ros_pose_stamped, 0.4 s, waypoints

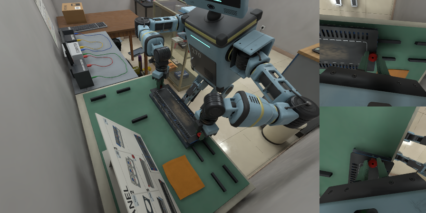R 422 19 929, 0 0 -100, -88 -47 0, 24. L 424 409 927, -1 1 -100, 16 99 0, 23. Base. Camera 788 614 1515, -36 -56 -75, -87 48 5
right_pose: {position: {x: 0.4217, y: 0.0191, z: 0.9289}, orientation: {x: 0.857, y: -0.516, z: 0.000, w: 0.002}}
right_gripper: {position: 0.0243}
left_pose: {position: {x: 0.4244, y: 0.4092, z: 0.9269}, orientation: {x: -0.081, y: -0.997, z: -0.002, w: 0.004}}
left_gripper: {position: 0.0231}
base: {forward: 0.0000, left: 0.0000, turn_left: 0.000}

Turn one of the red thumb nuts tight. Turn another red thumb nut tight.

right_pose: {position: {x: 0.4206, y: 0.0186, z: 0.9308}, orientation: {x: 0.870, y: -0.493, z: 0.000, w: 0.002}}
right_gripper: {position: 0.0390}
left_pose: {position: {x: 0.4242, y: 0.4090, z: 0.9288}, orientation: {x: -0.055, y: -0.998, z: -0.002, w: 0.003}}
left_gripper: {position: 0.0391}
